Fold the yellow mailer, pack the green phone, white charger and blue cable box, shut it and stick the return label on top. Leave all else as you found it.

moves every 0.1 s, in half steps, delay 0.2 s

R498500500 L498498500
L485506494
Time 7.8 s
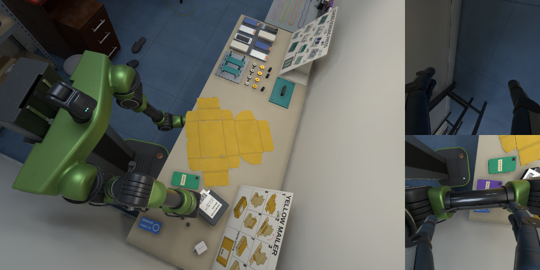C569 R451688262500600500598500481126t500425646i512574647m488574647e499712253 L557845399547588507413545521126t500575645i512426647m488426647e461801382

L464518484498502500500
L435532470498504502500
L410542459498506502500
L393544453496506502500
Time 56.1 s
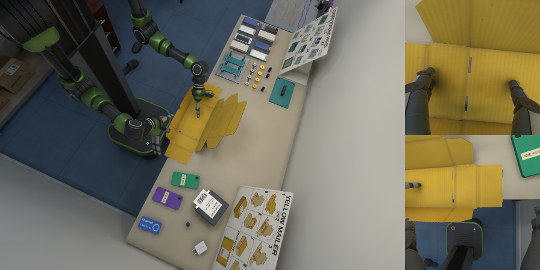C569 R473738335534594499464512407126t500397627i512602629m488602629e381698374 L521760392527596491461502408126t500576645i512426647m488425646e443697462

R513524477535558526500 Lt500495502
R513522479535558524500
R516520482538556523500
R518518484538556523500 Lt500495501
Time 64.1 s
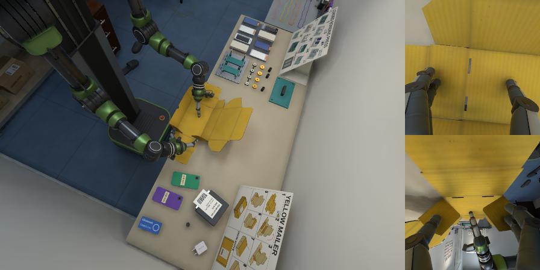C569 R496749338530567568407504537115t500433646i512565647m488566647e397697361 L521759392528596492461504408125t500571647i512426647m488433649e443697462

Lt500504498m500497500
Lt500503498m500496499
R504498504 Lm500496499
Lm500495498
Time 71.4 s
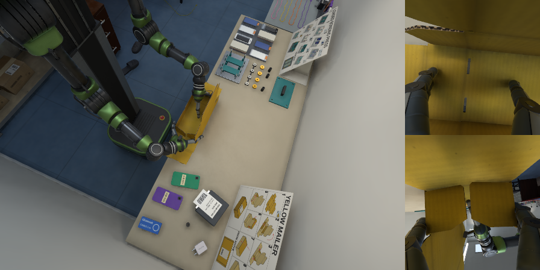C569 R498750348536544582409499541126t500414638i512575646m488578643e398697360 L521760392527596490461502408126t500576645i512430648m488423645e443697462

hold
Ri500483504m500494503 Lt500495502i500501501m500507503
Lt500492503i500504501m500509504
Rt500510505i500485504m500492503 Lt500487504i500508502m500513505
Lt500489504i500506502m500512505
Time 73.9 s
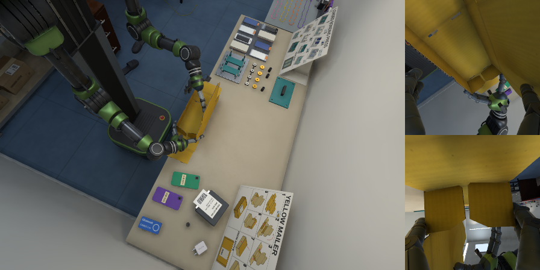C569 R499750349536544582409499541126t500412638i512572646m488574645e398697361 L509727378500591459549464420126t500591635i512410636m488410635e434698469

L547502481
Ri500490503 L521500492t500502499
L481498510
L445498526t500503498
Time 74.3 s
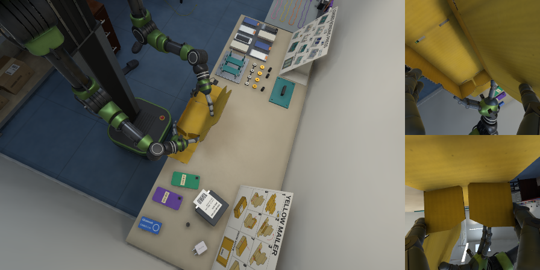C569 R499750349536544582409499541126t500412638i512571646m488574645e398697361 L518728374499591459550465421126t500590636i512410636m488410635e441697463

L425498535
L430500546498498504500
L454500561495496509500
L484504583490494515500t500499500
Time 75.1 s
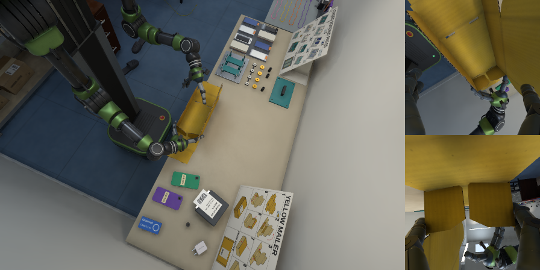C569 R499750349536544582409499541126t500412638i512572646m488574645e398697361 L507728392493588453556464426126t500592634i512410636m488410635e427698473

L551520617483488528500
L556530603484488530500
L567552578486484537500
L576570551487480541500
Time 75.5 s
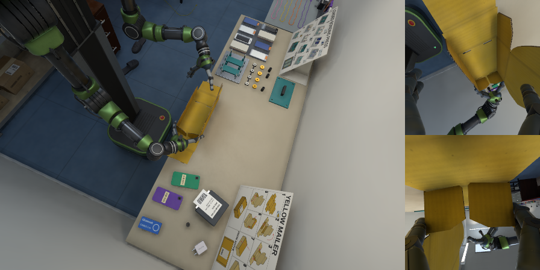C569 R499750349536544582409499541126t500412638i512572646m488574645e398697361 L515731412483580442567466434126t500591634i512410636m488410635e427698471

L577586527489478545500
Ri500491503 L562588505489478543500
L527580475490480537500
L495564453493484527500
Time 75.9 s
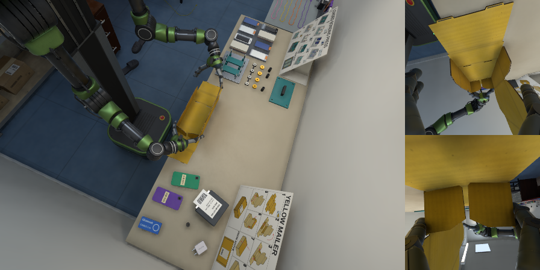C569 R499750349536544582409499541126t500412638i512572646m488574645e398697361 L528743421472569433581479445126t500591634i512410636m488410635e441698470

L478540447496488518500
L477520453501490508500
L482508464502494504500
L487504476502496502500
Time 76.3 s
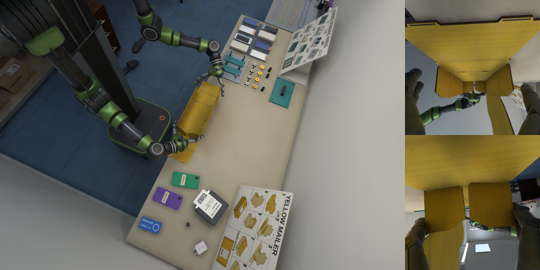C569 R499750349536544582409499541126t500412638i512572646m488574645e398697361 L528753413467560427588491453126t500591634i512410636m488410635e449697469

L493502489
L496500496
hold
hold
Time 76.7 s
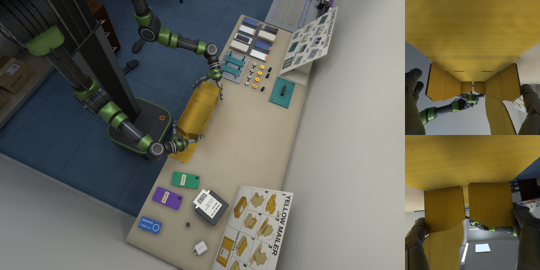C569 R499750349536544582409499541126t500412638i512572646m488574645e398697361 L527754409468561427589493455126t500592634i512410636m488410635e446697468

hold
L506488519502502496500
L513478540503506490500
L521458565504510482500
L518444573505514474500
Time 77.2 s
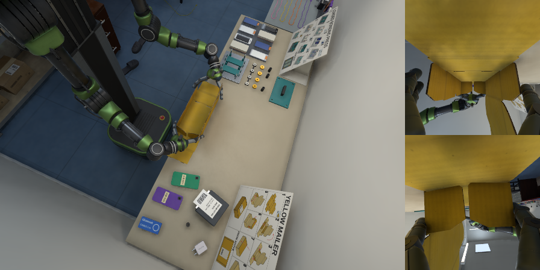C569 R499750349536544582409499541126t500412638i512572646m488574645e398697361 L527754410468561427589492455126t500592634i512410636m488410635e446697468

L491426555508518467500
L457416525511522459500
L431414490513524457500
L420418460515522457500
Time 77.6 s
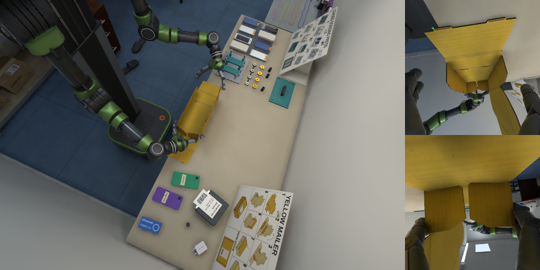C569 R499750349536544582409499541126t500412638i512572646m488574645e398697361 L529744421473569433582480447126t500592634i512410636m488410635e445697470

L426438429517520462500
L437458402516516466500
L447474383515514472500
L453482374517512474500
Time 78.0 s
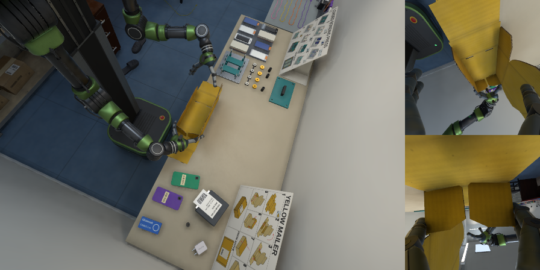C569 R499750349536544582409499541126t500412638i512572646m488574645e398697361 L516731414484581443568467434126t500592634i512410636m488410635e430698470

L455484372517510476500
L461486374517510476500
L480490393513508479500
L502496414508506485500
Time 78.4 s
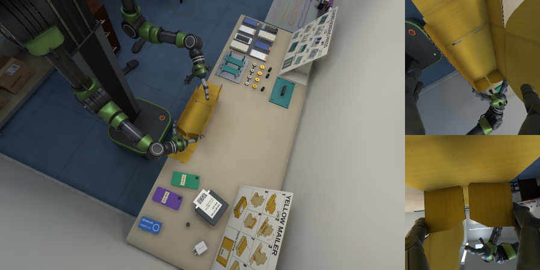C569 R499750349536544582409499541126t500412638i512572646m488574645e398697361 L509728393493588454557465426126t500592634i512410636m488410635e426698472

L531502441
L551508460500502496500
L564510469
L566510474
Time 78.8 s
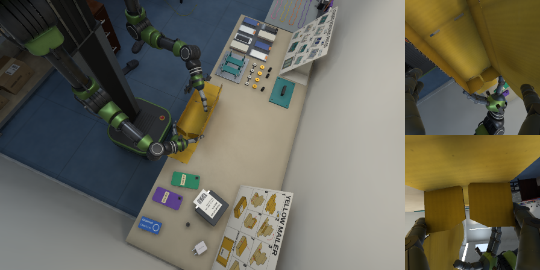C569 R499750349536544582409499541126t500412638i512572646m488574645e398697361 L510728378500591458552465422126t500592634i512410636m488410635e433698469

L566510472t500500501
L561510475t500501500
L532504488500498500500
L496498504t500502499
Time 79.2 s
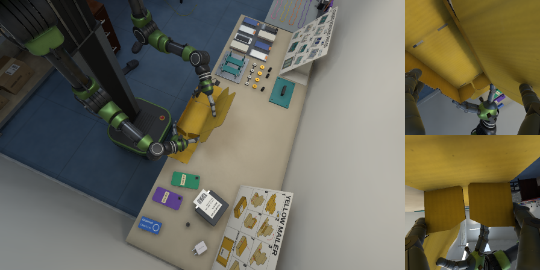C569 R499750349536544582409499541126t500412638i512572646m488574645e398697361 L520730374499591458551464422126t500590635i512410636m488410635e442697462

L455492519t500502499
L432490530t500502499
L419490537
L419488539
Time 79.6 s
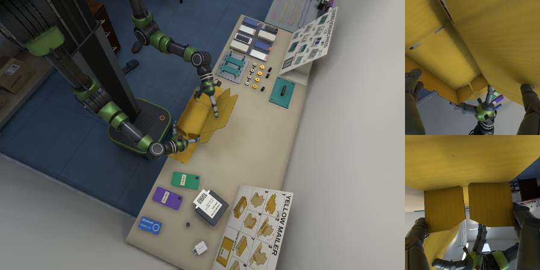C569 R499750349536544582409499541126t500412638i512572646m488574645e398697361 L520730374500591458551464422126t500592635i512410636m488410635e444697461

L434490549498498504500t500499500
L454494563495498509500
L487500589490494515500
L517506609485492520500
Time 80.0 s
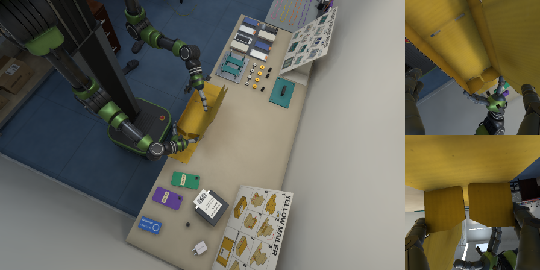C569 R499750349536544582409499541126t500412638i512572646m488574645e398697361 L508728381500591458552464423126t500592634i512410636m488410635e432698469

L538510623481490524500
L545514626481490526500
L547516626481490528500
L552522619482488530500
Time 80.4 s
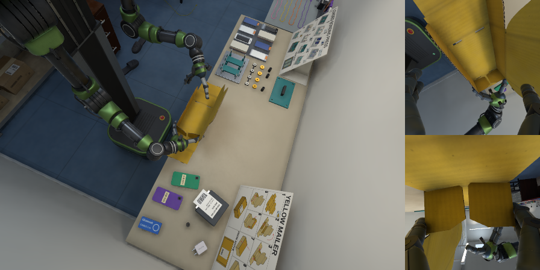C569 R499750349536544582409499541126t500412638i512572646m488574645e398697361 L510729399491586449560464429126t500592634i512410636m488410635e425698473

L563540598484484534500
L572562571485482539500
L579580544487478545500
L574590521486478547500
